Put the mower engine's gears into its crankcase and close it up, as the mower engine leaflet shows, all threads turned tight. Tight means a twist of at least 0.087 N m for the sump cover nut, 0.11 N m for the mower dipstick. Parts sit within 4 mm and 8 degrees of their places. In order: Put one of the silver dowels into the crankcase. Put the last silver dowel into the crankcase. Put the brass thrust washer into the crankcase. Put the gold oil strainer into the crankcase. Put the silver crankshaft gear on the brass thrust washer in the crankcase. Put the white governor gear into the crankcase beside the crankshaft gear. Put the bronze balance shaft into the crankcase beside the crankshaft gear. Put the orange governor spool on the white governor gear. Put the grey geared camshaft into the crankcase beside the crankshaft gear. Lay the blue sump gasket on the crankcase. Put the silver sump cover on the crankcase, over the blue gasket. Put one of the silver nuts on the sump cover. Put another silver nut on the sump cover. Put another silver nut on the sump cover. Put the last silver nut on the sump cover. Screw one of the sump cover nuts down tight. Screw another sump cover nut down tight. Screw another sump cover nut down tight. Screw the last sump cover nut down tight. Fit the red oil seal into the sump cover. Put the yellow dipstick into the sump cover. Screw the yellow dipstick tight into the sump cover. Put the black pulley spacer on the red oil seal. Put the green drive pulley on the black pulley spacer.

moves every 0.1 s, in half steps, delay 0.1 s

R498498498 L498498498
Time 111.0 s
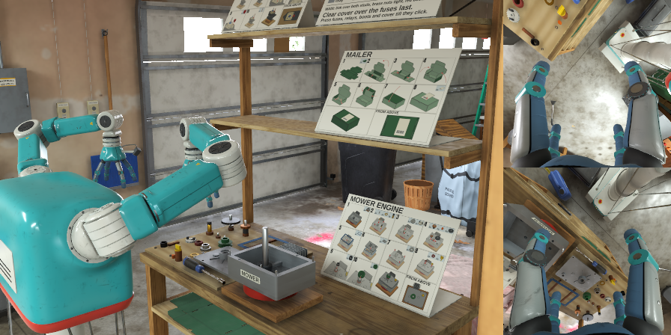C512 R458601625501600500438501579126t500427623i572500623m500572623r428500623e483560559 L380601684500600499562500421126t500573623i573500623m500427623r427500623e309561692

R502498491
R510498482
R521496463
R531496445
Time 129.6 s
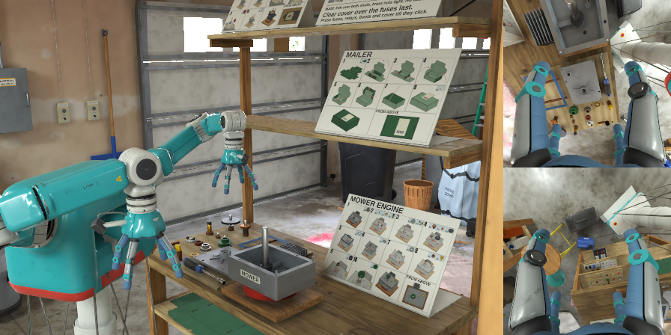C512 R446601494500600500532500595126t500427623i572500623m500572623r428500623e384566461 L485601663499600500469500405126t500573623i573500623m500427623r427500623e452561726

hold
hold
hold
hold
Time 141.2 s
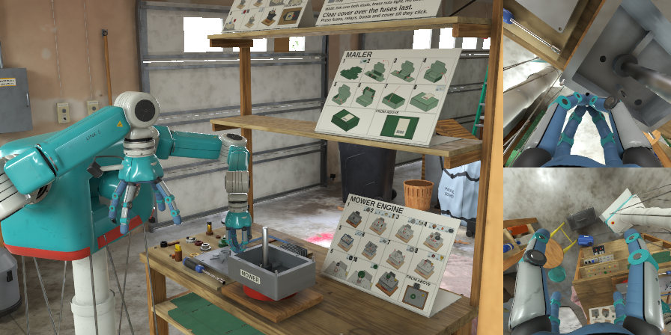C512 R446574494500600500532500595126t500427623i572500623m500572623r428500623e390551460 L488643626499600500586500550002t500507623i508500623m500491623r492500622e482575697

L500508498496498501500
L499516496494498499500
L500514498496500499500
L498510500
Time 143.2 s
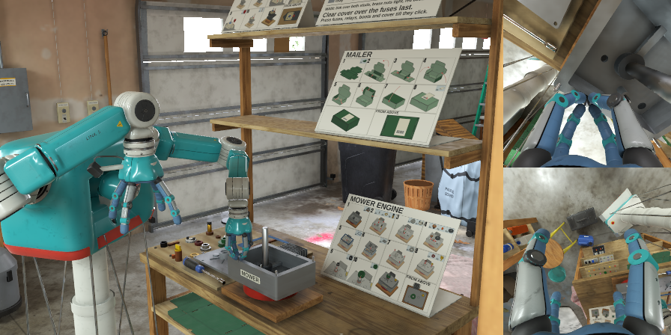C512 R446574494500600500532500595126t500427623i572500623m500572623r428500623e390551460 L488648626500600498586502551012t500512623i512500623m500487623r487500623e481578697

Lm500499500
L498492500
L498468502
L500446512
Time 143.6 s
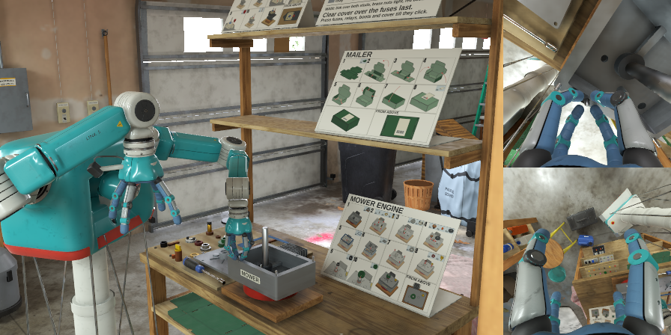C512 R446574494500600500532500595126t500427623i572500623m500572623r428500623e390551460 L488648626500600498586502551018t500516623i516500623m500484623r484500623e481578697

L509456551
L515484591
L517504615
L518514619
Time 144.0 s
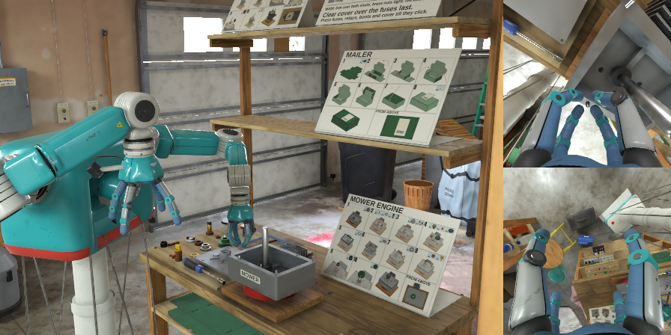C512 R446574494500600500532500595126t500427623i572500623m500572623r428500623e390551460 L490640636500600498586502551019t500516623i516500623m500484623r484500623e477572707

L516518619e440462578
L510520620
L505520622
L496520621502500502500
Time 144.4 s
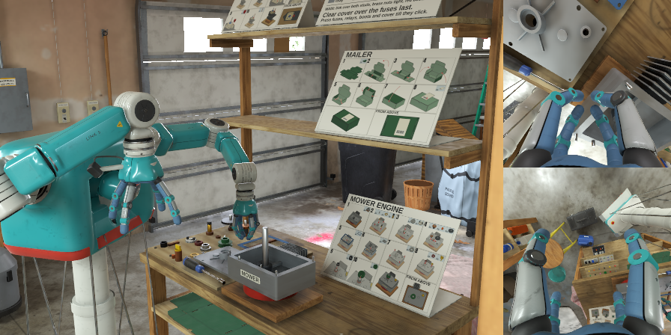C512 R446574494500600500532500595126t500427623i572500623m500572623r428500623e390551460 L493644662500600497586502551019t500516623i516500623m500484623r484500623e464564724

L488518619
L481518618
L476518619
L471520618
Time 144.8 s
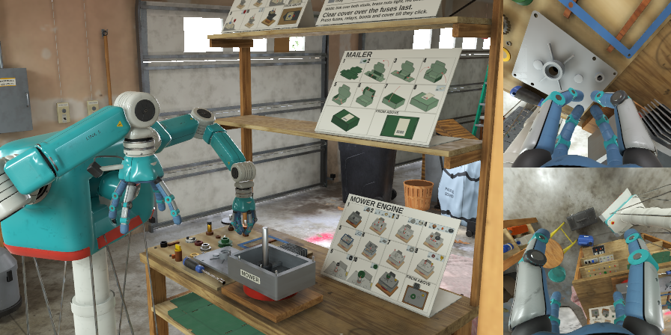C512 R446574494500600500532500595126t500427623i572500623m500572623r428500623e390551460 L491649689499600498586502551019t500516623i516500623m500484623r484500623e450556734

L467520617502500500500
L465518616
L462518614
L460520614
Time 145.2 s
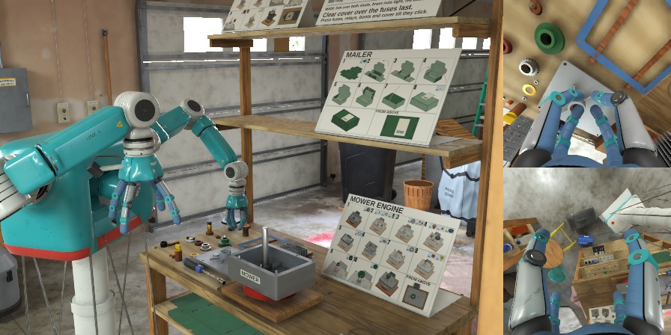C512 R445574494500600500532500595126t500427623i572500623m500572623r428500623e390551460 L483654715499600499586501551019t500516623i516500623m500484623r484500623e439547738

L460520614
L462520612
L464530601
L469542586502500500500
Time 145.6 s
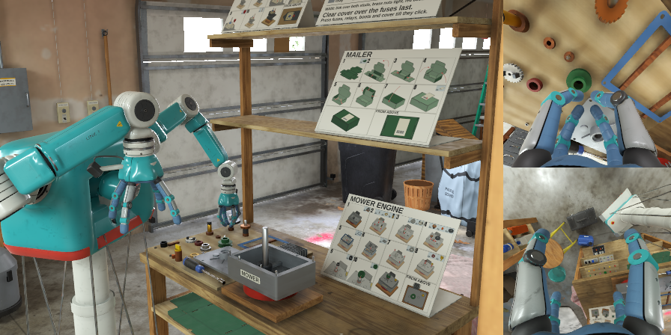C512 R445574494500600500532500595126t500427623i572500623m500572623r428500623e390551460 L474658739499600499586501551019t500516623i516500623m500484623r484500623e435544739

L480548553
L492544522
L497526505
hold
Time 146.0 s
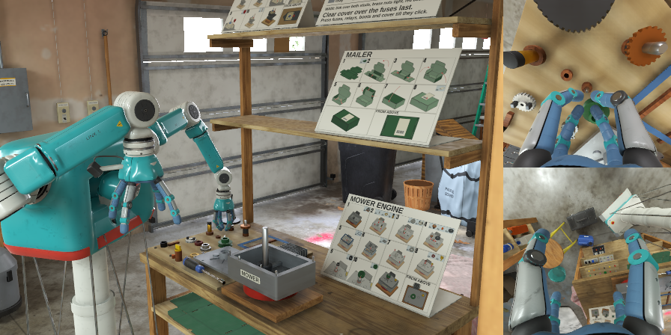C512 R445574494500600500532500595126t500427623i572500623m500572623r428500623e390551460 L470668752499600500586500551019t500516623i516500623m500484623r484500623e436551740

hold
hold
L500498500
hold
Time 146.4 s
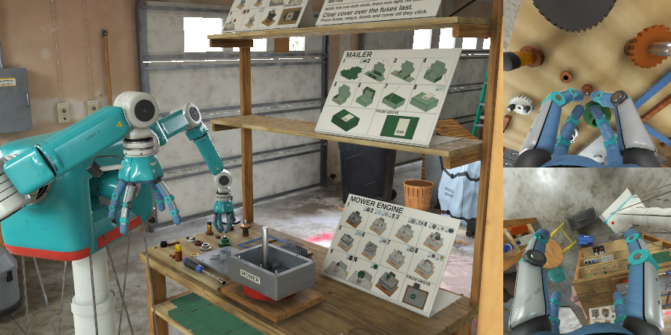C512 R445574494500600500532500595126t500427623i572500623m500572623r428500623e390551460 L469669752499600500586500551019t500516623i516500623m500484623r484500623e437552740

L502498498
hold
hold
hold
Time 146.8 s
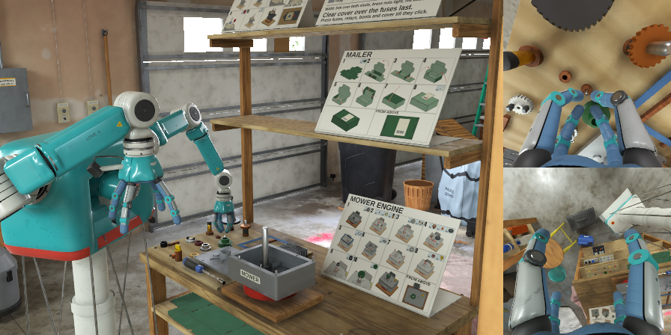C512 R445574494500600500532500595126t500427623i572500623m500572623r428500623e390551460 L470669752499600500586500551019t500516623i516500623m500484623r484500623e437552740

L498512502
L496526503
L496530503
L496526501
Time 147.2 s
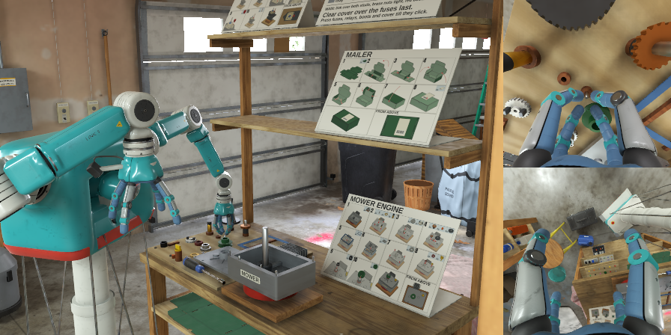C512 R445574494500600500532500595126t500427623i572500623m500572623r428500623e390551460 L470672752499600500586500551019t500516623i516500623m500484623r484500623e438555740

hold
L498502500
hold
L500498500
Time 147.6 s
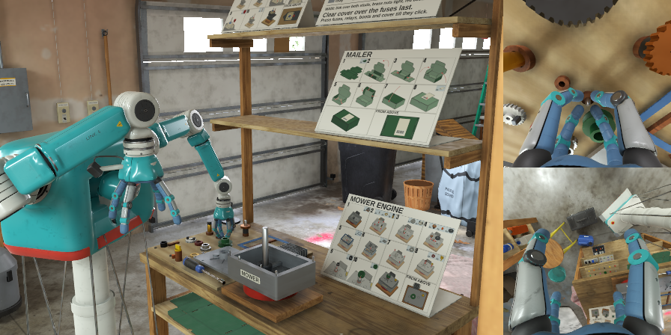C512 R445574494500600500532500595126t500427623i572500623m500572623r428500623e390551460 L469676752499600500586500551019t500516623i516500623m500484623r484500623e438558740

Lt500496500i496500500m500504500r503500500
Lt500495500i495500500m500505500r504500500
Lt500495500
Lt500495500i495500500m500505500r504500500
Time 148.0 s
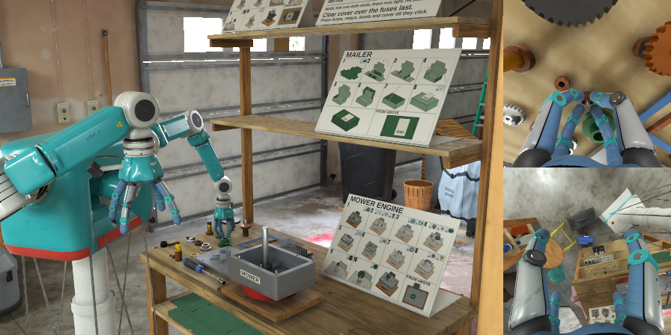C512 R445574494500600500532500595126t500427623i572500623m500572623r428500623e390551460 L469676752499600500586500551014t500514623i514500623m500486623r486500623e438558740

Lt500495500i495500500m500505500r504500500
Lt500495500i495500500m500505500r504500500
Lt500498500i494500500r505500500
Li498500499m500502499r502500500
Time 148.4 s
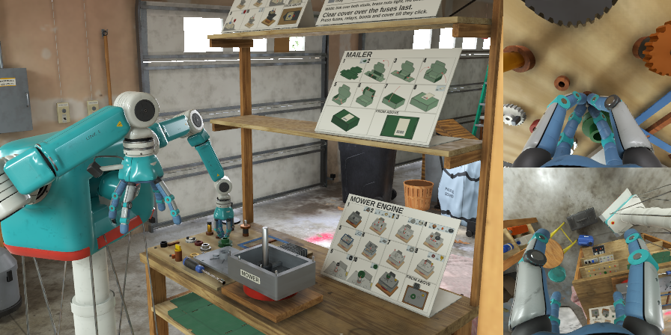C512 R445574494500600500532500595126t500427623i572500623m500572623r428500623e390551460 L469676752499600500586500551005t500509624i509500624m500490624r490500623e438558740

Lt500493496i491500495m500510495r508500496
Lt500488492i484500489m500517489r515500490
L500494500t500485491i480500486m500521486r519500487
L500468498
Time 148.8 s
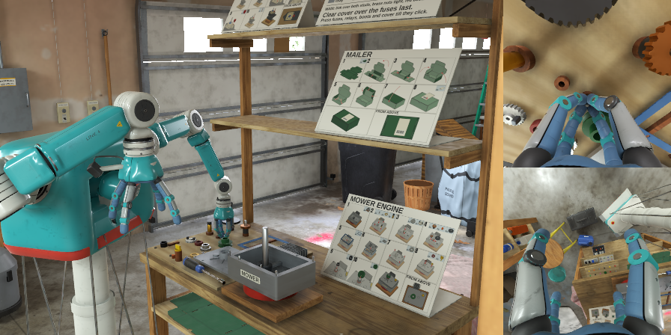C512 R445574494500600500532500595126t500427623i572500623m500572623r428500623e390551460 L469676752499600500586500551003t500508623i508500623m500491624r491500623e438558740

L504444491
L518440459
L536448425
L548458406
